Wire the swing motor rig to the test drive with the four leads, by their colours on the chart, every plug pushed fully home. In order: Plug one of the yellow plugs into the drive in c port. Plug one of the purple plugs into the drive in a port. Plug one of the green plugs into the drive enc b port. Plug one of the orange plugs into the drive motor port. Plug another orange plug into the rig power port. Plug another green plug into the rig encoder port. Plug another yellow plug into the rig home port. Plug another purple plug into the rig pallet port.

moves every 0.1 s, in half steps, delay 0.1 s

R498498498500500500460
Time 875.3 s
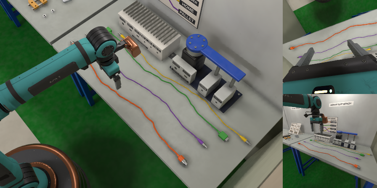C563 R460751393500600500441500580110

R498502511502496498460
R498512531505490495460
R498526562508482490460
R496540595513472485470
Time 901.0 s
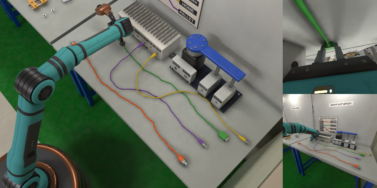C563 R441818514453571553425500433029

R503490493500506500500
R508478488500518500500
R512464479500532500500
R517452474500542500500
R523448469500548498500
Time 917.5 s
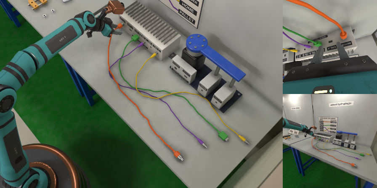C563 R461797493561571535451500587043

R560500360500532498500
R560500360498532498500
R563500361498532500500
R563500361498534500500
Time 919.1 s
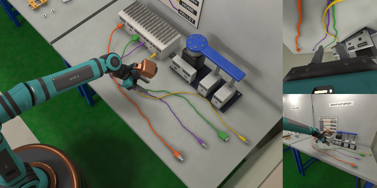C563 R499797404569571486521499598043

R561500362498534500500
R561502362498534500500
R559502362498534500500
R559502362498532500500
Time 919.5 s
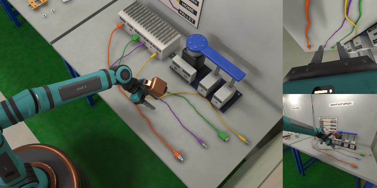C563 R508798382565571474538500593043

R559500362498532500500
R561500362498532498500
R561500362500534498500
R559506364500534498500
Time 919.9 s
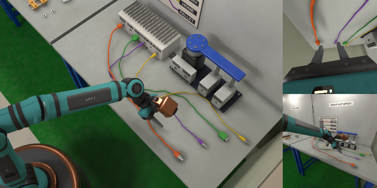C563 R517798360559571462554500584043

R558516370498534500500
R554532390498530500500
R544546420498526500500
R531548451498520500500
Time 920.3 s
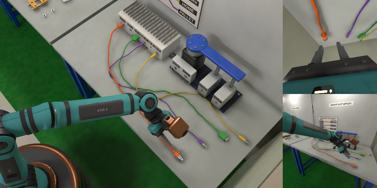C563 R526801340551571452568500573043

R518534476
hold
R499504496500502498500
R498498498
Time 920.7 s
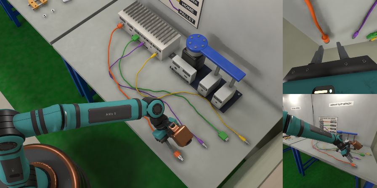C563 R530807335548571448573501568043

hold
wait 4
R496496503
hold
hold
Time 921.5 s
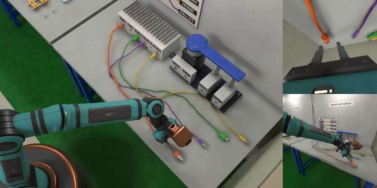C563 R530807335548571448573500568043

hold
hold
R499506484500498500500
R500516469
R503528463
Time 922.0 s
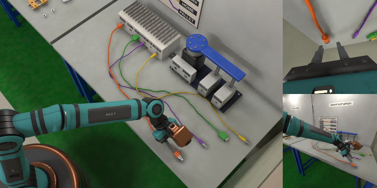C563 R530808334548571448573500568043

R504536471
R504542481
R504542491
R501532496
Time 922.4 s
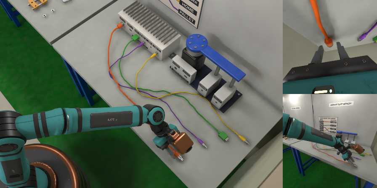C563 R531814329548571449573500569043

R500520498
hold
hold
hold
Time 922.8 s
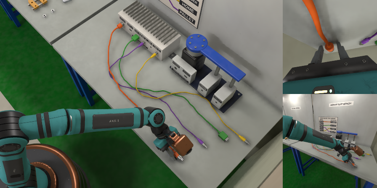C563 R531818329548571449573500569043

R498498500500500500460
R498498500500500500460
R498496500500500500460
R498496500500500500475
hold
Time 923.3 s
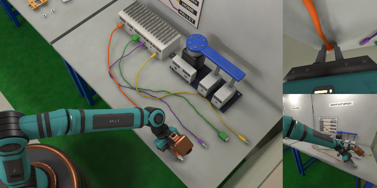C563 R531818329548571449573500569024

hold
R497488507500494500500
R495470517500486500500
R493448536500476500500
R491430557500464498500
R489426578500456498500
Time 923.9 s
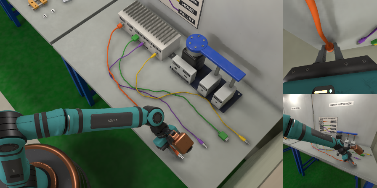C563 R531815331551571452568501573024

R486434594502450498500
R485454609502448500500
R483472620502446500500
R482488628502446500500
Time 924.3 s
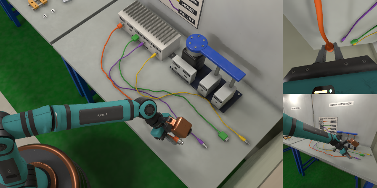C563 R529804345562571466548500588024

R481494632502446500500
R481496632502446500500
R479498634502446500500
R479500634502446500500
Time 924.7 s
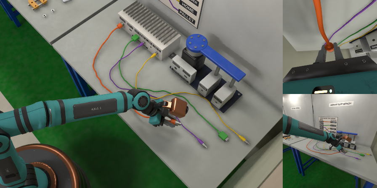C563 R527803366569571486520501598024

R479500634502446500500
R479500634502446500500
R479500634502446500500
R479498634502446500500
